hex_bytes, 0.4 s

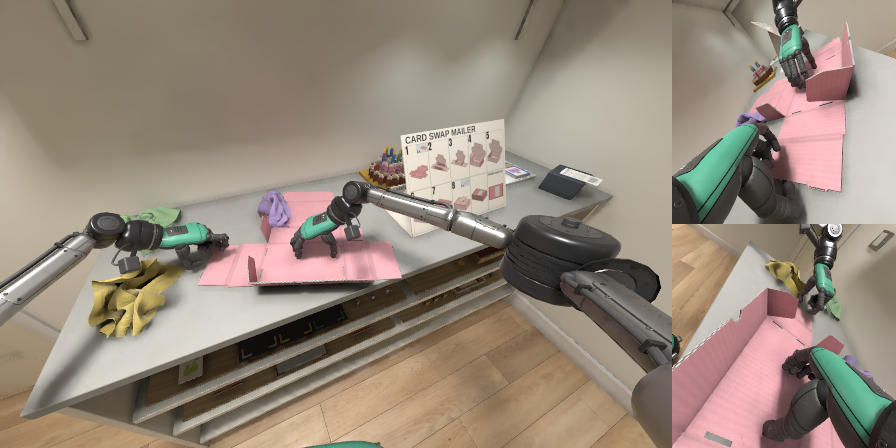R -49 472 414, 0 100 2, -100 0 1, 78, tips 15 0 124, 22 93 125, 4 93 125, -12 94 122, -27 95 107. L -324 471 396, 16 98 14, -77 21 -60, 30, tips 16 -16 107, 16 -78 107, 6 -44 74, -10 -40 66, -21 -39 59. Base. Head -6 33. Camera 489, 1 66 75, 100 -1 0

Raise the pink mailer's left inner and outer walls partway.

80080080080080080021F8008008008008008008008008008008008008008008007FF8258C0800800800B22800800800800800800800800800800800800800800800800800800800800
